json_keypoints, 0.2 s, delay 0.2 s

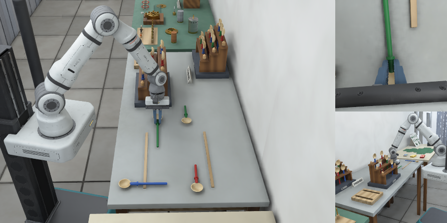R 468 218 865, 4 -20 -98, -97 -24 0, 11. Base. Camera 814 -1124 1969, -17 78 -60, 98 22 0
{"arm": {"points": [462.7, 242.1, 982.6, 482.9, 221.5, 865.2, 453.1, 214.2, 865.3]}, "base": [0.0, 0.0, 0.000]}

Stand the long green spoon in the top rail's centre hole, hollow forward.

{"arm": {"points": [459.9, 243.8, 1008.8, 478.0, 220.3, 892.0, 458.0, 215.9, 891.6]}}
